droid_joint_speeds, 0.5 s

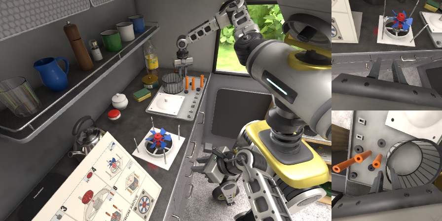R joints 59 115 -89 98 99 -61 -110, 194 -602 943, 0 0 -100, 100 2 0, 20. L joints 53 38 -97 138 10 -67 61, 306 -3 930, 48 -52 -71, -74 -68 0, 30. Torso joints 478. Base. Camera 441 306 1491, -10 -74 -66, -98 20 -8

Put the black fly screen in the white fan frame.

[0.00, 0.00, 0.00, 0.00, 0.00, 0.00, 0.00, 0.89, 0.00, 0.00, 0.00, 0.00, 0.00, 0.00, 0.00, 0.72, 0.000, 0.000, 0.000, 0.000]
